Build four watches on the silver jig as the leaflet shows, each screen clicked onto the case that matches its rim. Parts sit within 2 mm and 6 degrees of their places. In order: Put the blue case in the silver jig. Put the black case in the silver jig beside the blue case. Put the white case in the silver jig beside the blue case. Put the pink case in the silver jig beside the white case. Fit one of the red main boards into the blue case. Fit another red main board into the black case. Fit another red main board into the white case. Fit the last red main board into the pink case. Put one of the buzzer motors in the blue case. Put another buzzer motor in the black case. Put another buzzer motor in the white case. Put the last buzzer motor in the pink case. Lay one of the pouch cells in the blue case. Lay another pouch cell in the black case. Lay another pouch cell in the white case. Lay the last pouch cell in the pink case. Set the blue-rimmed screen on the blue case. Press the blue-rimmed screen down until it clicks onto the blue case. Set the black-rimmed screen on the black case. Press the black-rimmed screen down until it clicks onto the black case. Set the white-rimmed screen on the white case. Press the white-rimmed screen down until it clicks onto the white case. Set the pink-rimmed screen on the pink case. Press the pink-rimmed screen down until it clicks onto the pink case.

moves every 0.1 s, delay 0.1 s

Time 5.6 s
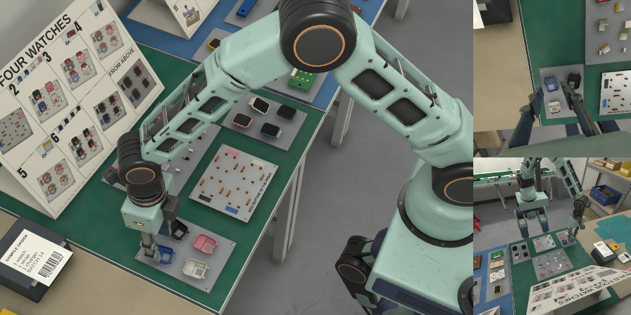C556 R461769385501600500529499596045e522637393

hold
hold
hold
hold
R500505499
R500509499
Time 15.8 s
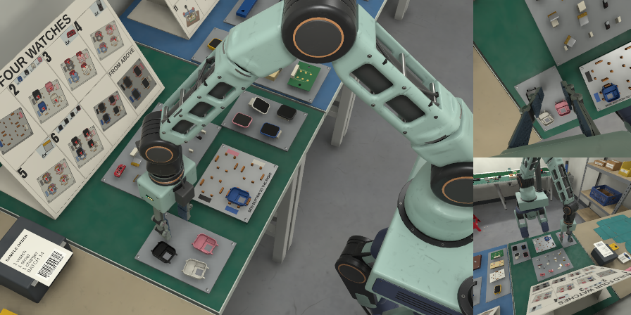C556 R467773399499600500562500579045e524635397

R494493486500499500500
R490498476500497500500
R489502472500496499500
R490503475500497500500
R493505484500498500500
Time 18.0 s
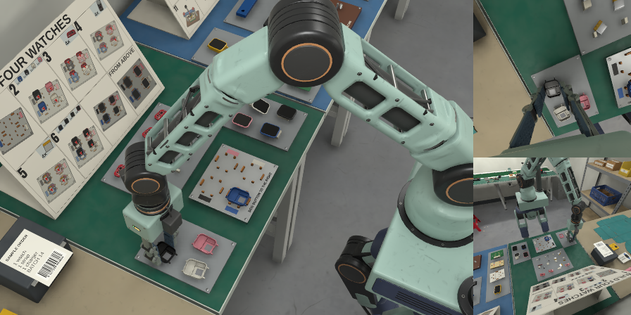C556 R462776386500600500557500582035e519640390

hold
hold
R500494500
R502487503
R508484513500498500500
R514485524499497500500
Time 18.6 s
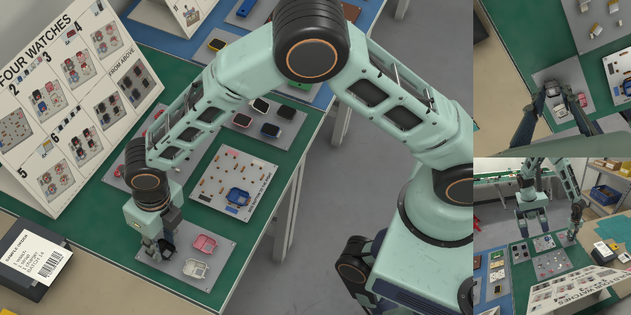C556 R462772387500600500556500583035e521638390

R519490533499497500500
R522496538500496500500
R523499538500496499500
R523500539501496499500
R524501540501496500500
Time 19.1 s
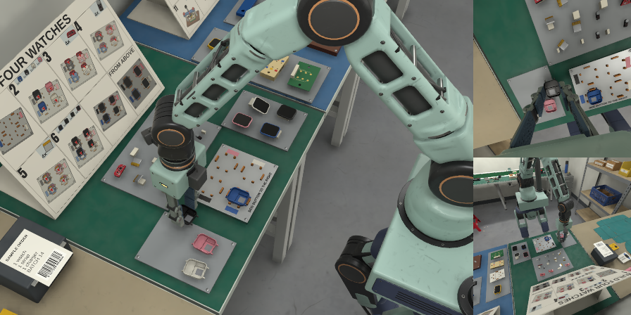C556 R475769408500600500550500587035e530631403

R523501538500496500500
R520502534500497499500
R516504528501497499500
R510506517
R505508508
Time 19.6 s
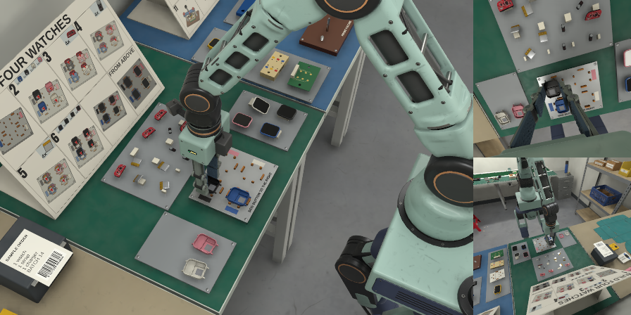C556 R484770424500600500545500590035e535630411

R502506503500500500500
hold
hold
hold
hold
R500502500
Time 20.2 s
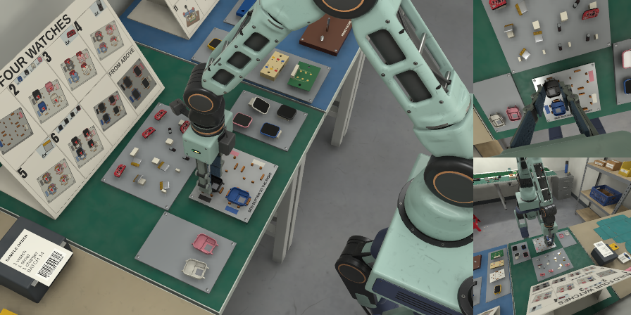C556 R485772425500600500544500590035e535631412

R500505500
R500506500
R499506500
hold
R500501500
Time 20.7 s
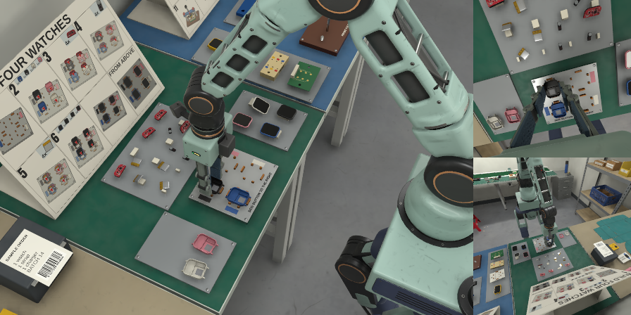C556 R484775425500600500544500590035e533632413

hold
hold
R500500500500500500510
hold
hold
hold
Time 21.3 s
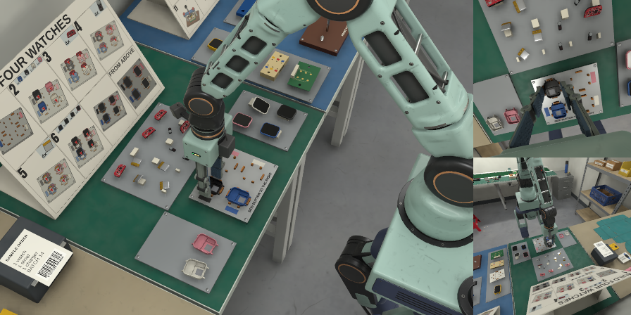C556 R484775425500600500544500590045e533632413

hold
hold
R500494500
R500487497
R498486483500498500500
R495490467500497500500
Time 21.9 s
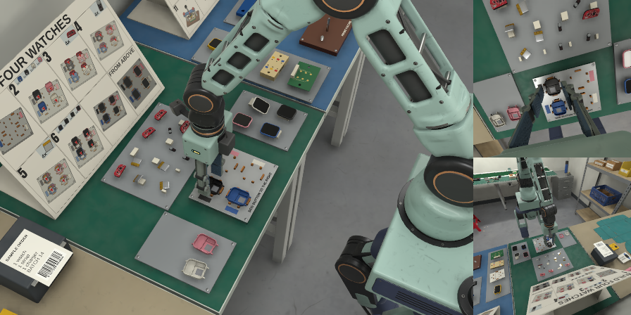C556 R484771422500600500543500590045e535630410

R493494457500497500500
R493497453500497500500
R493499452500496500500
R493500452500496500500
R493501451499497500500
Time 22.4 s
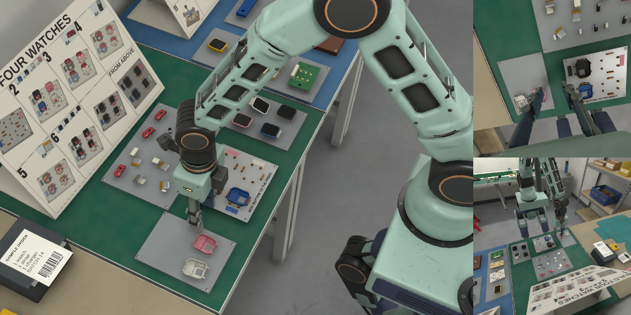C556 R481769397500600501537500593045e533628397

R493501453499497500500e492503482
R494503459500497500500e492504485
R495505466500497500500e492505486
R497508479e492506490
R498509491e493506496
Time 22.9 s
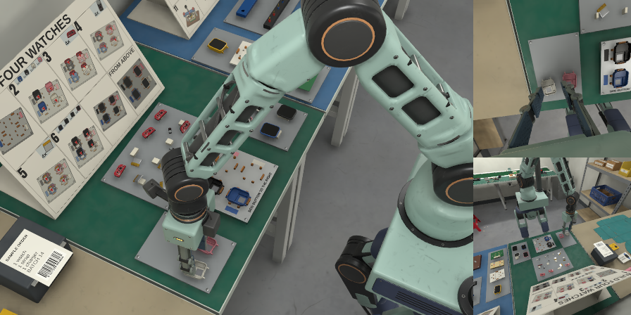C556 R478771377500600501533499594045e529630388

R499506498e496504500
Re499501501
R500500500
hold
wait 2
R500503500
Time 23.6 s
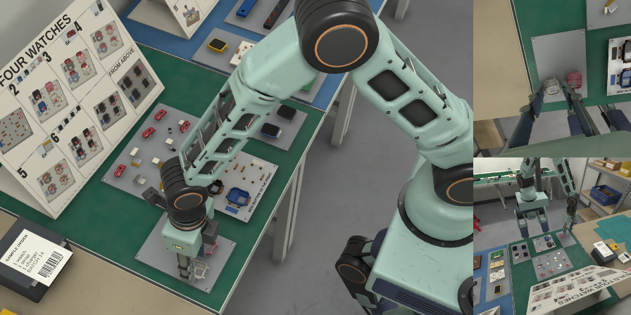C556 R478773377500600500533500594045e527631388

R500506500
R500508500
R500507500
hold
R500501500
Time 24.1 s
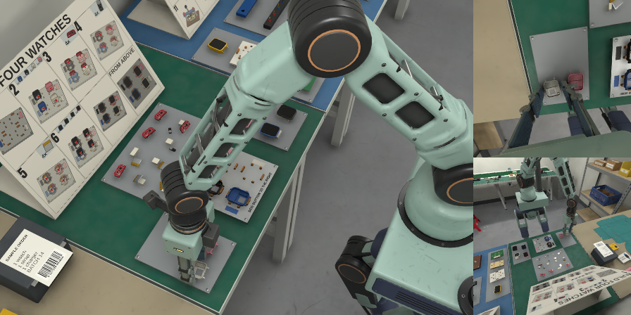C556 R478776377500600500533500594045e525633388

hold
hold
R500500500500500500486
hold
hold
hold
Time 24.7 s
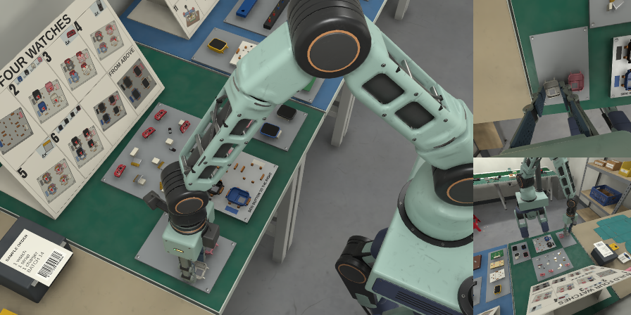C556 R478776377500600500533500594035e525633388

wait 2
R500493501
R502486503
R509483516500501500500
R516486530500502500500
R520492540499503500500
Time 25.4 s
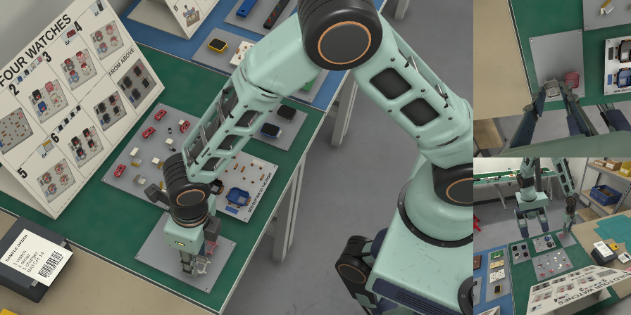C556 R480770381499600500534500594035e532628392

R522497544500503499500
R524499546500503499500
R524500546
R524500547501503500500
R524501547501503499500
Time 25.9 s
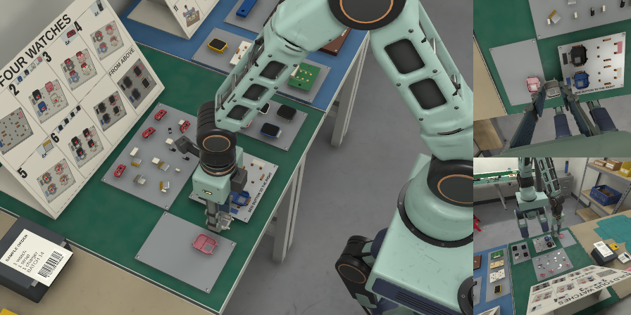C556 R491769403499600499538501592035e539624402

R524501546501503499500
R523501545500503500500
R521501540
R517503532501502500500
R511507521
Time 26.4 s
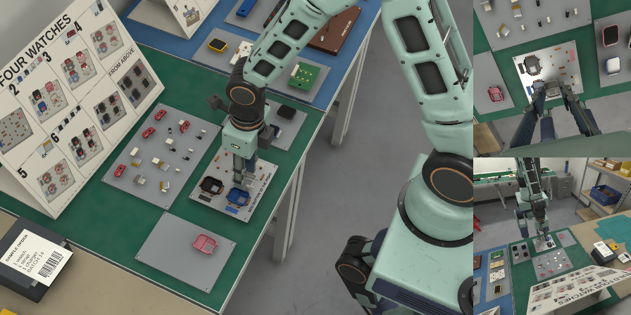C556 R504770429499600499543501590035e547624415

R505508510
R501505504
hold
hold
hold
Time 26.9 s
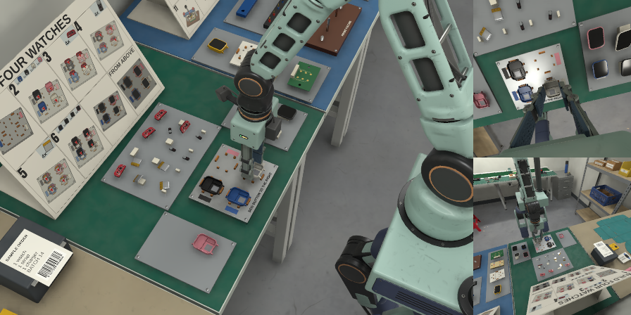C556 R506772433500600500544500590035e546625417

hold
R500503500
R500506500
R500506500
R500505500
R500504500
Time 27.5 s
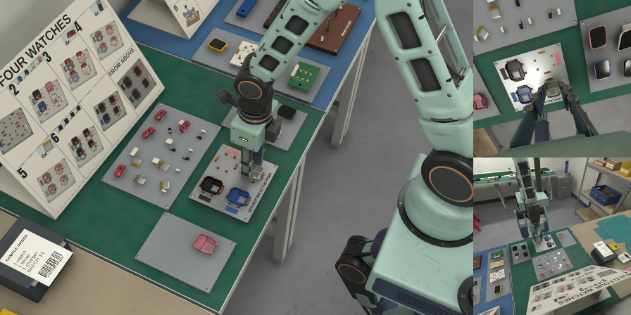C556 R507774433500600500544500590035e544626418

R500502500
hold
hold
R500500500500500500510
hold
hold
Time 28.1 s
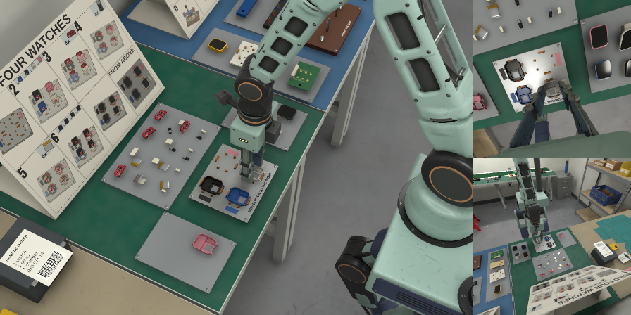C556 R507775433500600500544500590045e544626418

hold
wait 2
R500494500
R498487497
R491486485500501500500
R484490471
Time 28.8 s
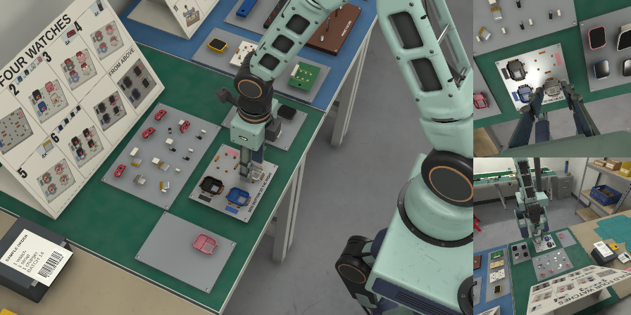C556 R506771432500600500544500590045e546624415

R478494462500501500500
R476497458499502500500
R475499457499502500500
R475501457500502500500
R476501458
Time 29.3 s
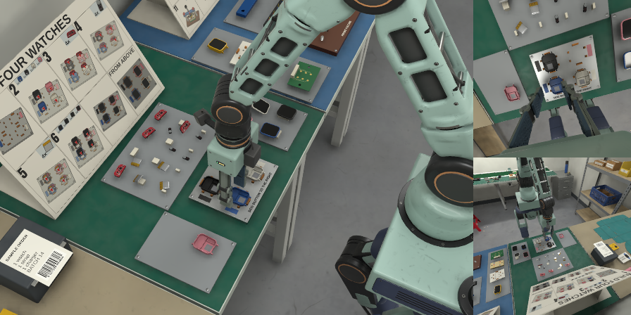C556 R494769411500600500547500588045e539624402

R477501458499501500500
R478503462499501500500
R482505470
R490508482
R495509492500501501500
